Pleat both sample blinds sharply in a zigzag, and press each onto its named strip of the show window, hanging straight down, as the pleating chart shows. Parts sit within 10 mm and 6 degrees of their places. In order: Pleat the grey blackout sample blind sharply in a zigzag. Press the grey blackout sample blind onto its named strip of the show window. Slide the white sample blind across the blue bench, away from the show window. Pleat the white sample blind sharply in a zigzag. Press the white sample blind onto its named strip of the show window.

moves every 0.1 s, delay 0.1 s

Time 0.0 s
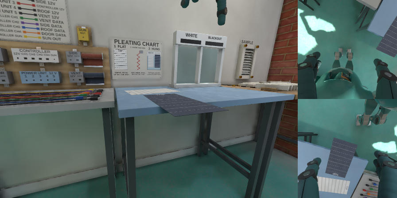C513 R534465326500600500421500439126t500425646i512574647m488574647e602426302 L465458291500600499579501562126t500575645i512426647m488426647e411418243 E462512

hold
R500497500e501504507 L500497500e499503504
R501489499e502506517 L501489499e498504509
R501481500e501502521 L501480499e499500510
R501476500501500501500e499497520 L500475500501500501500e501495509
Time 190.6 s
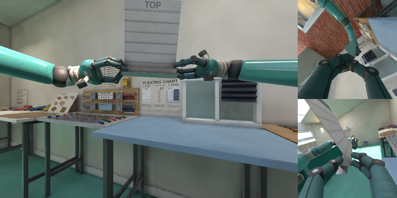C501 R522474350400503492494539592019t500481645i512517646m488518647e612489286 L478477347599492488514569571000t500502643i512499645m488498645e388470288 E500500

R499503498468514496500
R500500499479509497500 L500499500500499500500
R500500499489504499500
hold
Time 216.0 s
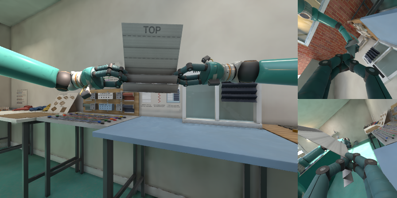C501 R522481349400505507509546588000t500498643i512502645m488502645e617492281 L479482348599496486514555582000t500502643i512499646m488497645e391468290 E500500

Rm500483490 Lt500502500i500498500m500498500
Rt500520488i500483491m500485492 Lt500503500i500497500m500497500
Rt500523485i500480489m500482490 Lt500504500i500496500m500496500
Rt500525482i500478487m500480488 Lt500516501i500482500m500485500
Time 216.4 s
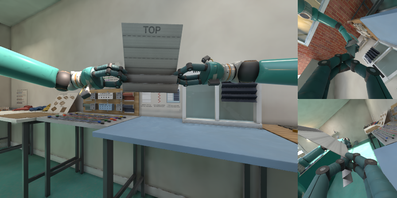C501 R522481349400505507509546588000t500497643i512503645m488502645e617492281 L479482348599496486514555582000t500504643i512497645m488494645e391468290 E500500

Rt500527481i500477486m500479487 Lt500525501i500474500m500477500
Rt500522485i500481489m500482490 L500500500t500523501i500474499m500478500
Rt500518489i500484492m500486493 Lt500510501i500489500m500490501
Lt500500501i500499501m500499501
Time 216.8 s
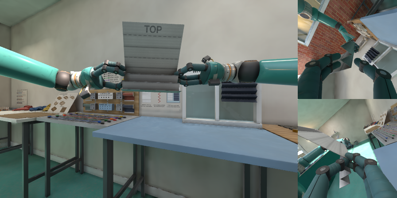C501 R522481349400505507509546588000t500498643i512502645m488502645e617492281 L478482348599496486514555582039t500528644i512472645m488473646e391468290 E500500

Ri500484491 Li500504501m500503501
L500500500
L499500500
L497500500m500501500
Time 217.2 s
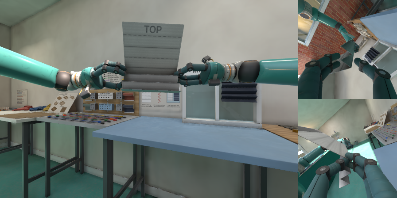C501 R522481349400505507509546588000t500497643i512502645m488502645e617492281 L478482348599496486514555582033t500525645i512475646m488475647e391468290 E500500

L492500500
L488499499501500500500
L487497499505498500500
L487494500510496500500
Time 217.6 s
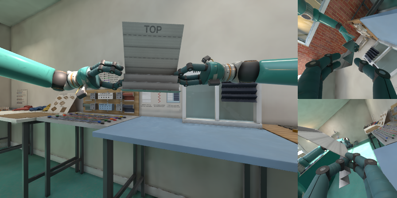C501 R522481349400505507508546588000t500497643i512502645m488502645e617492281 L474482347599496487513552584032t500525645i512476646m488476647e389468288 E500500

L491490500517494501500
L496486500523492502500
L498484500525491502500e487488485
L498485500525491502500e489489487
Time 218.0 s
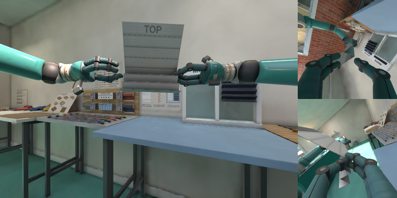C501 R522481349400504507508546588000t500497643i512502645m488502645e617492281 L472477348600501497502524597032t500525645i512476646m488476647e383464282 E500500

L499488500520493501500
R500500501 L499492500513495501500
L499497500506498500500
L500499500502500500500
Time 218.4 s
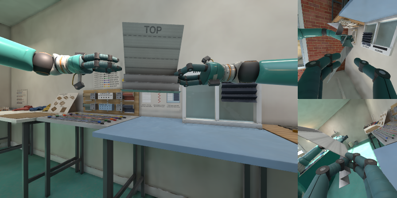C501 R522481350400505507508546588000t500497643i512502645m488502645e617492281 L471473348600502505495503600032t500525645i512476646m488476647e380463278 E500500

hold
L500500500500500500500
L500500500
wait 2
L503498497514493499500t500496500i500504500m500505500
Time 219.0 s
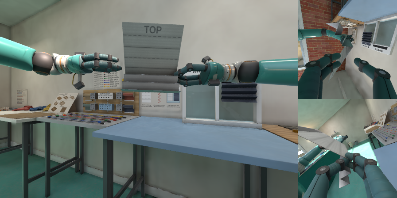C501 R522481350400505507508546588000t500497643i512502645m488502645e617492281 L471473348600502505495503600032t500525645i512476646m488476647e380463278 E500500

L506495495528486498500
L506494493534482498500t500496500i500504500m500505500
L507495493535482498500t500496500i500504500m500505500
L509498496525488498500t500496500i500504500m500505500
